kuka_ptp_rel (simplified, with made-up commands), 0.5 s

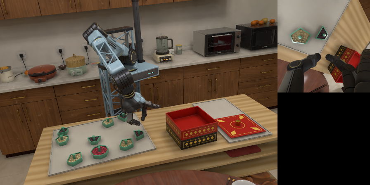R joints 56 56 47 74 -23 75 -113, 734 -320 161, -9 32 -94, -18 93 33, 14, tips 0 -21 175, 30 121 160, 0 16 177, -30 119 162. Torso joints 482. Base. Camera 1674 -870 782, -79 47 -39, 54 84 -9

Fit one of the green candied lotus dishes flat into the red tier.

PTP_REL {A1 3.97, A2 -0.44, A3 -1.63, A4 6.71, A5 -11.61, A6 -10.30, A7 -9.93}
GRIP(21.0)
SET_thumb({thumb_x 0.0, thumb_y -2.7, thumb_z 1.9})
SET_index({index_x 0.0, index_y 1.3, index_z -0.5})
SET_middle({middle_x 0.0, middle_y 4.2, middle_z 1.3})
SET_ring({ring_x 0.0, ring_y 0.9, ring_z -0.7})
